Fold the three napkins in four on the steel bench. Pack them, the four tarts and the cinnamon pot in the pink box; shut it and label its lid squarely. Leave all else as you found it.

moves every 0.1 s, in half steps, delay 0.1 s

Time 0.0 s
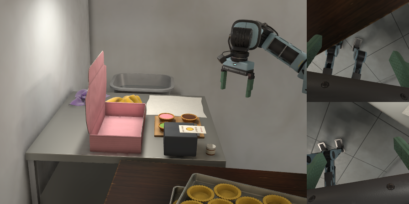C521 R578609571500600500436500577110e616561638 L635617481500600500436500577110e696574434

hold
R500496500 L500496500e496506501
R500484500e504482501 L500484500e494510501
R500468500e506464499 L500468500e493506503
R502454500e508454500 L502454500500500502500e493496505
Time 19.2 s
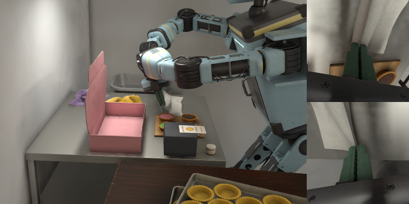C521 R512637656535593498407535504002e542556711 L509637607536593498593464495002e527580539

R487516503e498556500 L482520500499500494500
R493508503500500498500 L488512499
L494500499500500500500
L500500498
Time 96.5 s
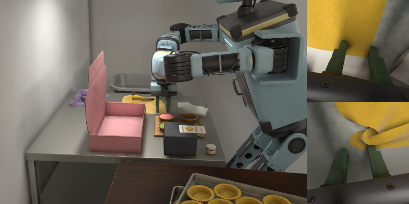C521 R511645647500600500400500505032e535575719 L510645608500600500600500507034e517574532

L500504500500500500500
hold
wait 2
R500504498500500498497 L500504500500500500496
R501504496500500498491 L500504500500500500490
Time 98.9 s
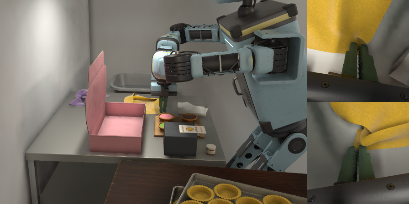C521 R511645646500600500400500505005e534575718 L510645608500600500600500507005e517574532

R502504500500500500500
hold
hold
hold
R500500508 L498498498500502498500
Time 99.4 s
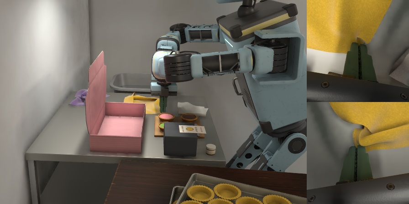C521 R511645646499600500400499505002e534575718 L510645608500600500600500507002e517574532

R501494515 L499492496
R500486518 L499486494500504500500
R502480521 L499480494500506500500
R503476525 L497476493500506500500
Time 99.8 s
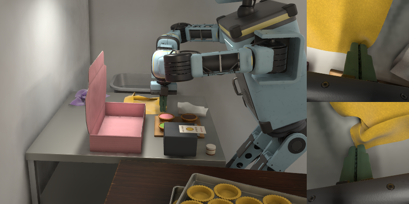C521 R512643650500600500400500505002e536574721 L510642607500600500600500504002e517572531

R501472525 L497474493500506500500
R501472525 L499472494500506500500
R501470523 L499470494
R500470518 L499470494500504500500
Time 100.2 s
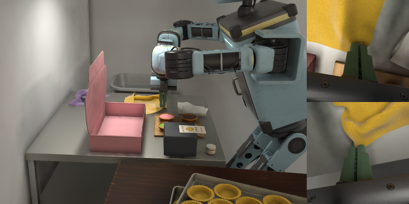C521 R512637654500600500400500505002e539571725 L510637605500600500600500500002e517570529

R501470513 L501470496e501476496
R500470508 L501470496500502500500
R501466506 L500466498500502500500
R503464505 L500464498
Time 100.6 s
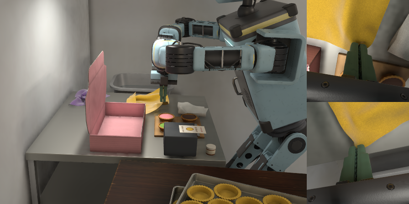C521 R512630657500600500400500505002e542567728 L510629604500600500600500498002e518565527

R502460502 L500460498500502500500
R502456502 L502458498
R503454503e502472500 L502454498
R503452505 L502450498
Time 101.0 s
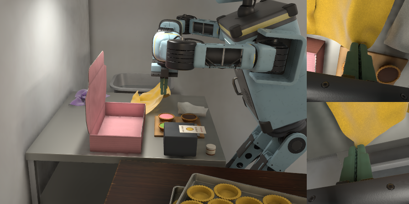C521 R512620658500600500400500505002e542563729 L510620604500600500600500498002e518560527

R503450505 L504450499498502500500
R503448503 L504450499
R503448503 L502448498e504468499
R503448503 L502448498e505468495
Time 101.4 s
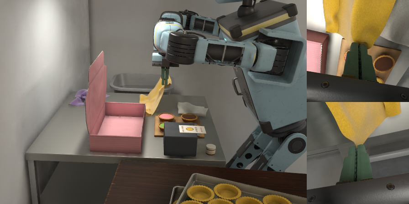C521 R513610658500600500400500505002e543559729 L511610604500600500600500497002e518556527

R503448503 L504448499500502500500e505472497
R503448503 L504448499e506470499
R504448501 L502448498
R504452501 L502450498
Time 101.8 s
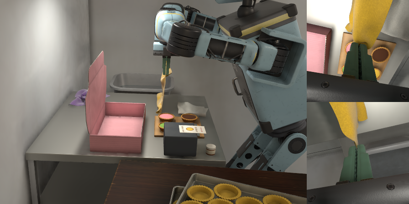C521 R514597659499600500400499505002e544552729 L511597603499600500600501496002e520547526

R504458501 L504456499500500498500
R504454501 L504454501
R504456501 L504458499500502500500
R504462501 L504462499
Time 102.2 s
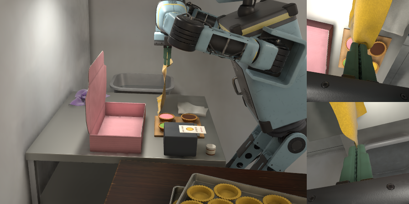C521 R515588659500600500400500505002e545548729 L512588603500600500600500495002e521543527

R502466500 L502466498
R502470500 L502470500
R502474500 L502474500
R502480502e505482497 L502478500
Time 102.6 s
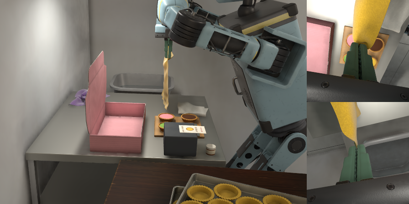C521 R515582659500600500400500505002e545546728 L513582603500600500600500495002e522540527

R502484500e504486499 L500484500e504488499
L500492498
R500496500
hold
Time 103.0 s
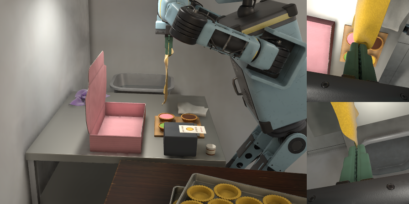C521 R516579659500600500400500505002e545543728 L513579603500600500600500495002e522538527

hold
hold
hold
hold
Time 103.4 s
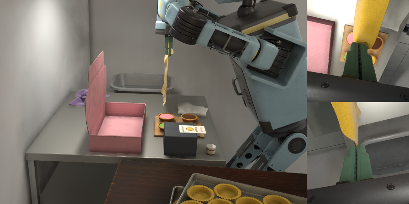C521 R515579660500600500400500505002e545543728 L513579603500600500600500495002e522538527

hold
hold
hold
R508506500 L508506500
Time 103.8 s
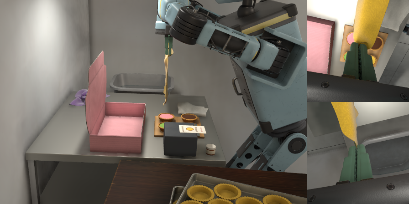C521 R515579659500600500400500505002e545543728 L513579603500600500600500495002e522538527

R514512501 L515512499
R518518502 L518518500
R518520502 L518520500
R514522501 L515522499
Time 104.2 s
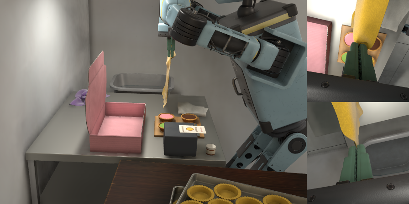C521 R519582660500600500400500505002e547545730 L516582603500600500600500495002e522540526

R510522500 L511522498
R502522500 L502522498
R492520500 L492520498
R484520500 L484520500
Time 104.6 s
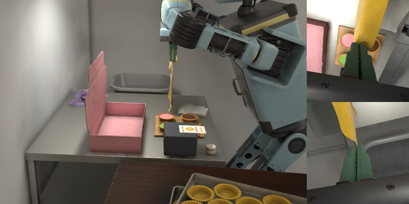C521 R520586660500600500400500505002e547547730 L517586603500600500600500495002e522541526

R479520502 L479520502
R477522501 L477522501
R475522501 L475522501
R473522500 L473524500
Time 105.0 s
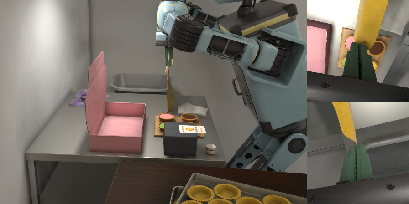C521 R515591660500600500400500505002e545549730 L513591603500600500600500495002e521544526

R473524500 L473524500e498508502
R471528502e493508494 L471526502
R469530501 L469528501
R467532501 L467532503
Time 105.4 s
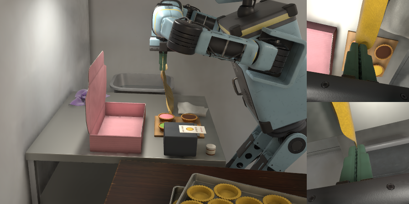C521 R509596660500600500400500505002e544552729 L507596603500600500600500495002e520547526

R465534501 L465536502
R463532502 L463534500
R463534502 L463534500
R463536500 L461534502
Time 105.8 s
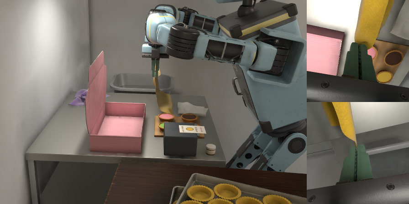C521 R501605661500600500400500505002e541556726 L498605603500600500600500495002e518553528

R463534502 L461534502
R463532502 L463532502
R463532500 L465532502
R465532501 L465532501
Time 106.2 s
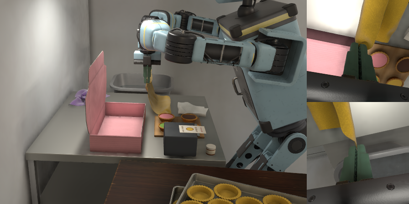C521 R493611661500600500400500505002e538559724 L491611604500600500600500495002e518556530

R467530501500500500500e487508485 L467530501
R469526501e489504485 L469528501e497510512
R471524502 L471524500
R475520501 L475518501
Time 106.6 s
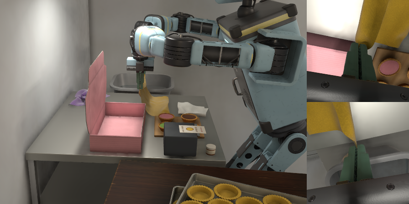C521 R486617661500600500400500505002e536561721 L484617604500600500600500495002e517560533

R481522502 L481522502
R484514500 L484514500
R488510499 L488510499
L494504501
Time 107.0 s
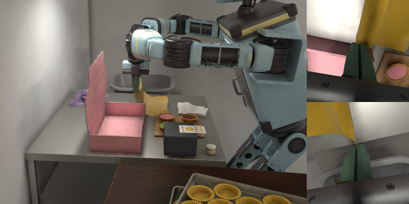C521 R482621662500600500400500505002e534563719 L479621604500600500600500495002e516562536

hold
R500500500
hold
R500498500
R508490500 L508492500
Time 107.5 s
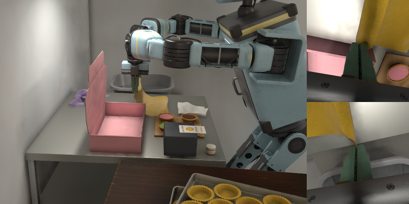C521 R482622661500600500400500505002e534564718 L479621604500600500600500495002e516562536

R518482502 L518482500
R526472502 L527472500
R531466501 L531466501
R537462500 L537462500
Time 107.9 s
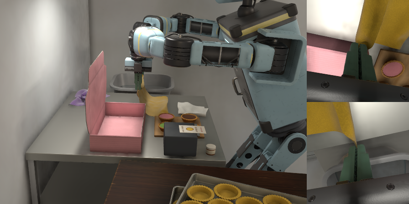C521 R487616662499600500400499505002e536561721 L484616604499600500600501495002e517559534

R541458501 L541458501
R545452502 L545452500e505470487
R547450500e518472518 L549450501e507464485
R549450503e519468516 L549448501
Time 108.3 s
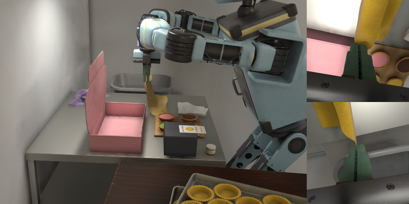C521 R496606662500600500400500505002e540557725 L494606604499600500600501495002e518553530

R549448501 L549446501
R551450501 L551450501
R551448501 L549450501
R549450503 L549450501
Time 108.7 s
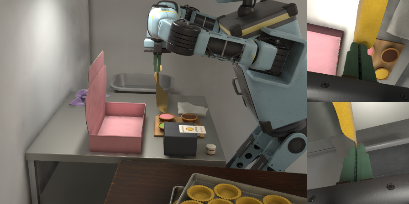C521 R506596662499600500400499505002e543552728 L503596604499600500600501495002e519548529

R545452502 L547452500
R543456501 L543456501
R539460500 L539460500
R533464501 L533464501
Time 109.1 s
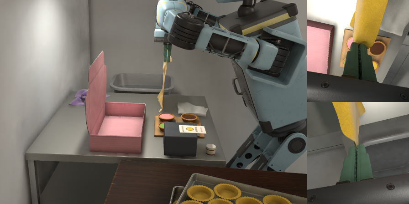C521 R516585662500600500400500505002e547547731 L514585604500600500600500495002e521542528

R529470500 L529470500
R522476501 L520478500
R515484499 L514484501
R508492500 L508492500
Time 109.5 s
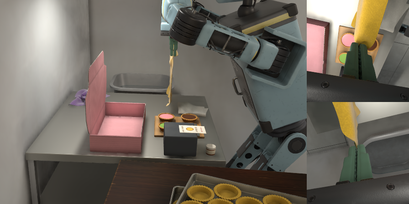C521 R521580662500600500400500505002e548545731 L518580604500600500600500495002e522539528

Le504490501
R500500500e502496500
Re502492498
hold
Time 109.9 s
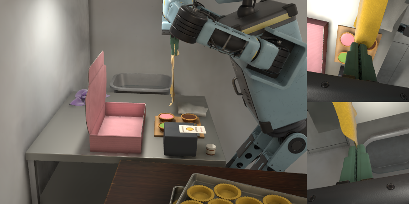C521 R522579662500600500400500505002e549545731 L519579604500600500600500495002e523537528

hold
hold
hold
hold
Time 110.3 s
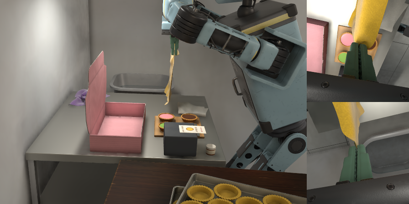C521 R522579662500600500400500505002e549544731 L519579604500600500600500495002e523537528

hold
hold
hold
hold
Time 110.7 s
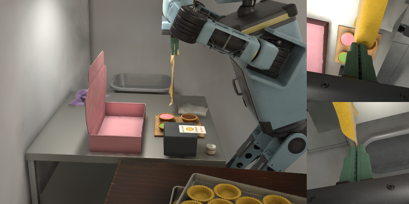C521 R522579662500600500400500505002e549544731 L519579604500600500600500495002e523537528

hold
hold
hold
hold
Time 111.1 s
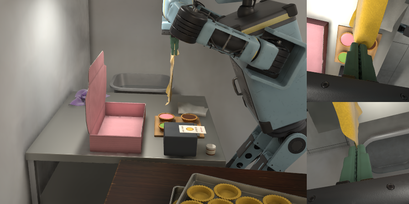C521 R522579662500600500400500505002e549544731 L519579604500600500600500495002e523537528

R482500500 L481500502
R461500502 L461500502
R446500502 L447500501
R442500502 L442500502
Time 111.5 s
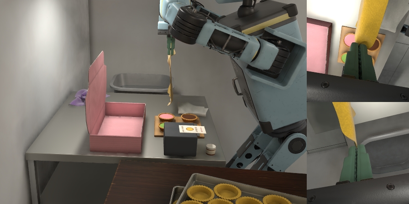C521 R516579662500600500400500505002e548544730 L514579605500600500600500495002e522538528

R438500501 L438500503
R434500502 L434500504
R430502503e479496475 L430500503e495504521
R428502503 L428500503e497498524
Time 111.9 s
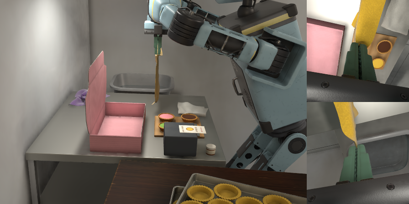C521 R501580663501600500400501505002e542545724 L498579605501600500600499495002e520540533

R428500503 L428500503
R428500503 L427500504
R428500503 L428500503
R430500501 L430500503
